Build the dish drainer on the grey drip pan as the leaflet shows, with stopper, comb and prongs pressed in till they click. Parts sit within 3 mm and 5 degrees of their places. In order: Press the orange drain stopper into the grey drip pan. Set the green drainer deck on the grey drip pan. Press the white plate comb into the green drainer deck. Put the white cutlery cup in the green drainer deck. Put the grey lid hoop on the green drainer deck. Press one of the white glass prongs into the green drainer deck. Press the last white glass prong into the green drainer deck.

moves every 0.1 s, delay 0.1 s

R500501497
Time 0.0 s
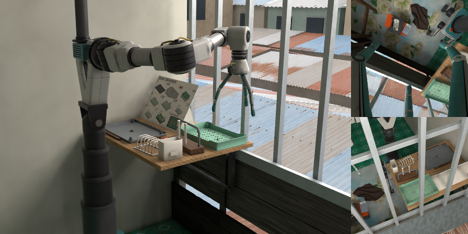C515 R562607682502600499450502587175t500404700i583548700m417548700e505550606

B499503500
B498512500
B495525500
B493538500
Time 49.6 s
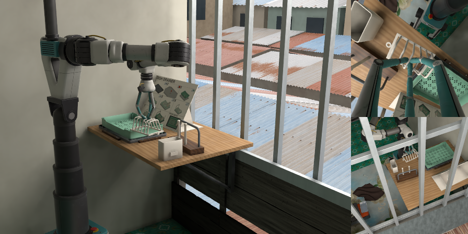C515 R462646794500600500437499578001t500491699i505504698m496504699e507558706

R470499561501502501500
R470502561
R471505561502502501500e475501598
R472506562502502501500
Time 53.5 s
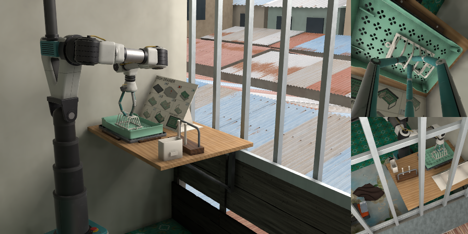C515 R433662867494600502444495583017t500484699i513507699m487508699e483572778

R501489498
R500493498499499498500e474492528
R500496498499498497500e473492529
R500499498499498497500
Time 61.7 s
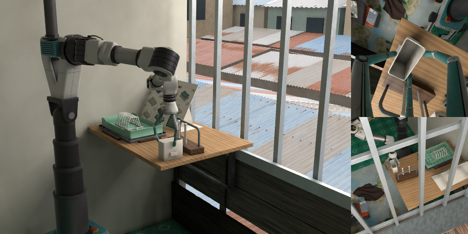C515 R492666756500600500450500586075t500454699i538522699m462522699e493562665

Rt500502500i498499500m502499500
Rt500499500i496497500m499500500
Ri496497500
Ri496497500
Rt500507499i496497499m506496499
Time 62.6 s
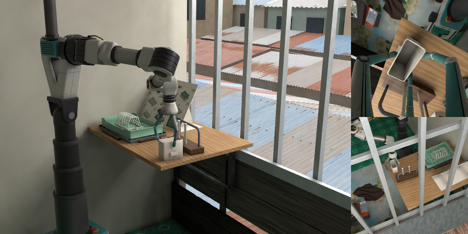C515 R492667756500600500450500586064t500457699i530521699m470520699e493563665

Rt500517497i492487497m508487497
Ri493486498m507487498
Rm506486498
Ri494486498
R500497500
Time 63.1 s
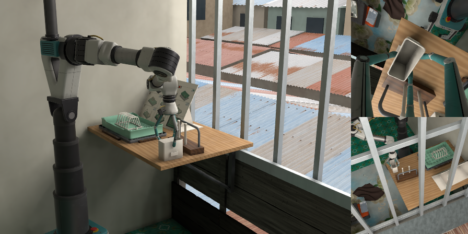C515 R492667756500600500450500586061t500456699i527519699m472519699e493563665

R500489500i495486498m505487498
R498481506
R493475515i496486498m504487498e516493529
R487472529499499500500e524493544
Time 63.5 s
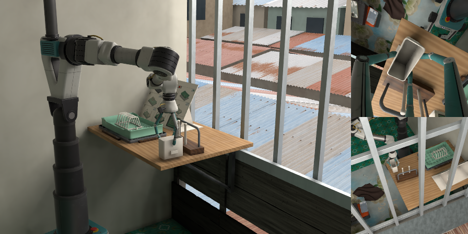C515 R491663756500600500450500586061t500456699i527518699m472518699e493562664

R481472542i497486497m503486498e530492560
R476474551499498501500e533491575
R473477556e532491584
R472481557500498501500e528492590
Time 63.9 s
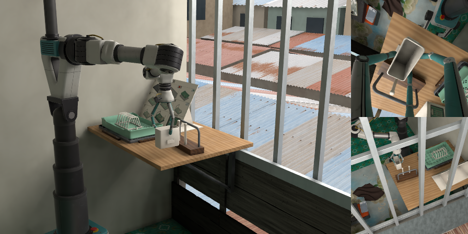C515 R486654769500600500449500586061t500455699i527517699m471517699e499560675

R472484559e523491595
R472488559500498500500e518492597
R471490560501498501500e511490601
R471494561501498501500
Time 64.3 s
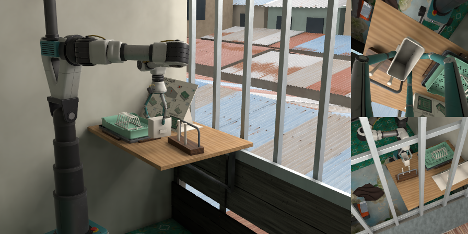C515 R476647789500600499447501585061t500455699i527517698m471517699e506558697

R471497561501498501500
R471500560501498500500
R471503560501498500500
R472504559501498500500
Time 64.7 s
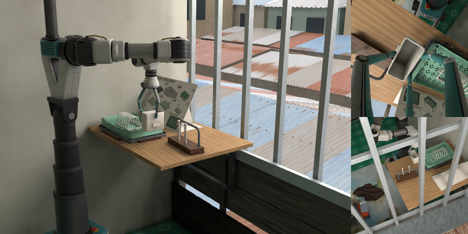C515 R467646810500600499445500584061t500455699i527517698m471517699e508557721

R473505556501498500500e475501592
R477506548e474501581
R482505536501498500500e475500568
R489505522e479501552
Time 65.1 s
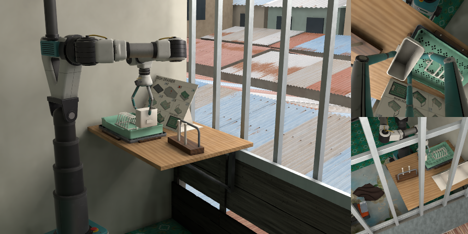C515 R457647830500600499443501582061t500455699i527517698m471517699e504558743

R496503510
hold
hold
hold
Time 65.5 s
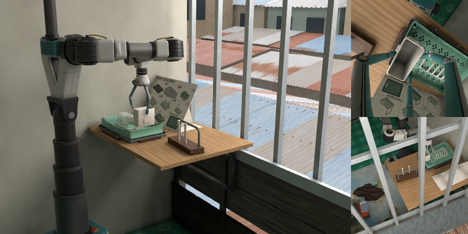C515 R454648836500600500442500582061t500455699i527517698m471517699e502559750

hold
hold
R502501498
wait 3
R498505499501501498500
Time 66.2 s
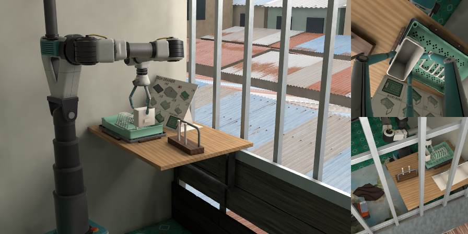C515 R455648836500600500442500582061t500455699i527517698m471517699e502559749

R496511499502501496500
R495516498502501494500
R497517496503500495500
R499517494503500496500
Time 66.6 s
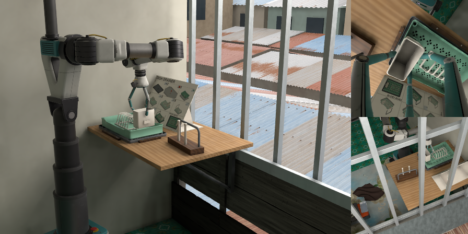C515 R454651837503600501443501582061t500455699i527517698m471517699e501560751

R501516494
R502515495
R502513498
R500510498
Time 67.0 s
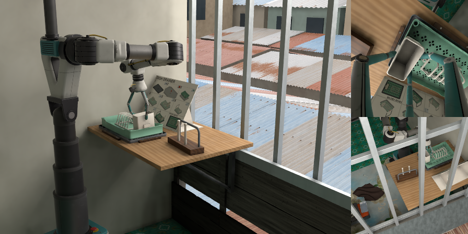C515 R453656835507600504443501582061t500455699i527517698m471517699e501563750

R499507497
R501506498498500502500
R503506500497500504500
R505505502496500505500
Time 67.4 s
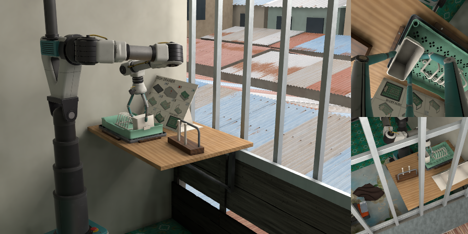C515 R453658835507600503443501582061t500455699i527517698m471517699e501565750

R505504502
hold
R502502500500500501500
hold
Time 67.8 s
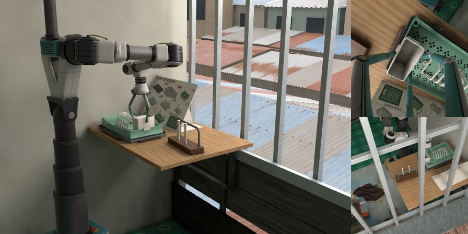C515 R454660836502600500443501582061t500455699i527517698m471517699e500565751

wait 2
Rt500514498i497492499m503492499
Rt500505500i499497500m501497500
Rt500499500i501500500m499500500
Rt500499500i501500500m499500500
Rt500499500i502501500m498501500
Rt500499500i503501500m497501500
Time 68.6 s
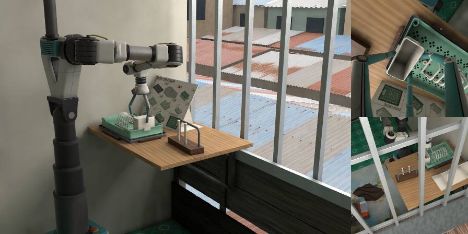C515 R454660836502600500443501582064t500452699i528518699m470519699e500566751

Rt500495500i508503500m492504500
Rt500492500i513506500m488506500
Rt500495500
Rt500500501i507503500
R501499498t500504501i502501501m498500501
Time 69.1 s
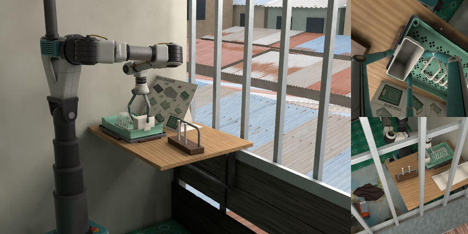C515 R454660836502600500443501582086t500445699i540524699m459524699e500566751

R501491498t500505500i501500501e488489529
R501481498e489485527
R504471497500502500500e490481525
R507466495500505500500t500502500i498498500m502499500e492479520
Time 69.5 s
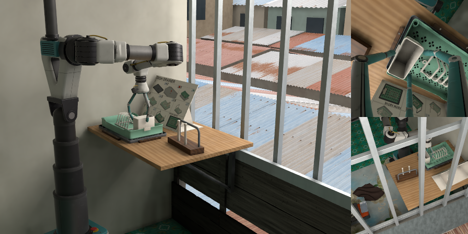C515 R454657836502600500443501582085t500451700i542525699m457524700e501563751

R519464488501513499500t500508500i493496500m507496500
R530466480501522499500t500512500i490494500m510494500
R542470473502531498500t500512500i490494500m511494500
R549474468502536498500t500512500i490494500m511494500
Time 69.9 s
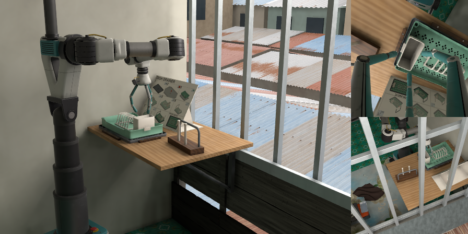C515 R459645833503600501454501589071t500458700i537521700m463521700e503557745

R553480466503539498500t500512500i489494500m511494500
R554485465503539499500t500511500i490494500m510494500e505487480
R554491465504540499500t500505499i494497499m506496498
R554495466504540499500t500501500i499499500m502499500
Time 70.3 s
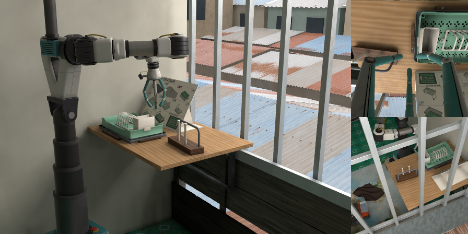C515 R475637822505600502496498600040t500474700i524513700m477513700e507554728

R553501465504540499500t500502499i497498499m504498499
R553506465504539499500t500508499i491495498m509495498
R553512465504539499500t500501500i498499500m501499500e500501486
R553517466505539499500i502501501m497502501
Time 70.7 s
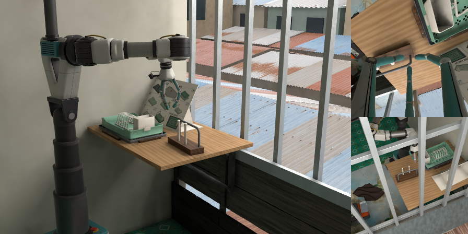C515 R494636811508600504542493590029t500478699i519510698m483510699e508554711

R551520467505539499500t500496501
R547522469505536499500
R538522475504528499500
R526520482503519500500
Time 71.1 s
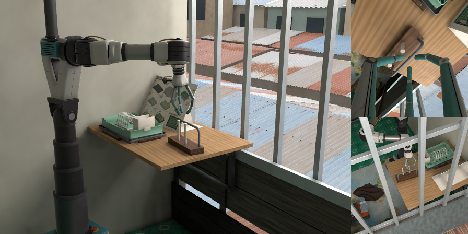C515 R511642799511599505578488562033t500477699i520511699m480512699e506557698

R514514490502511500500
hold
R502503498
hold
